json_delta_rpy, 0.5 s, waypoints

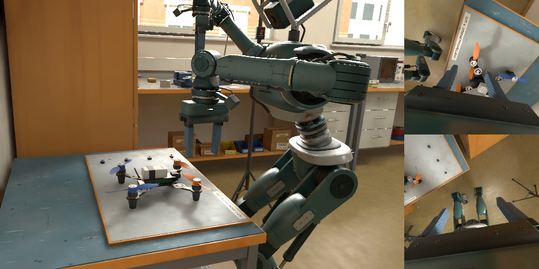R 338 -100 1101, 0 0 -100, 0 -100 0, 110. L 375 388 880, 2 0 -100, 91 41 1, 63. Base. Camera 488 1232 1138, -13 -96 -25, -99 12 5

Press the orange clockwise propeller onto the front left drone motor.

{"right": {"position": {"x": -0.1, "y": 0.1, "z": 0.0}}, "left": {"position": {"x": -31.5, "y": 0.4, "z": 55.4}, "rotation": {"roll": 0.1, "pitch": 0.2, "yaw": 0.0}, "grip": 1.00}, "base": {"forward": 0.1, "left": 0.0, "turn_left": 0.0}}
